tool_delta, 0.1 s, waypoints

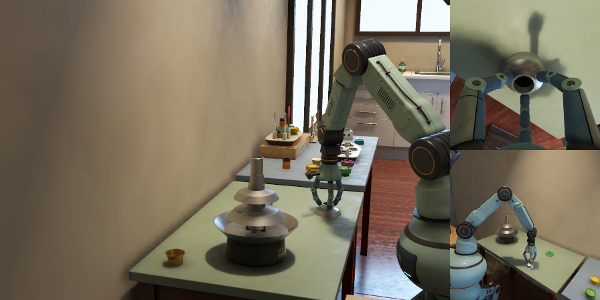R 373 612 1920, 1 100 0, 3 0 100, 46, tips 0 -32 147, 26 15 146, -27 15 146. Base. Camera 650, 0 21 98, 100 0 0

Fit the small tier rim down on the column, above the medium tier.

R500500499500500500477t500509498i490494498m509495498 B500500500
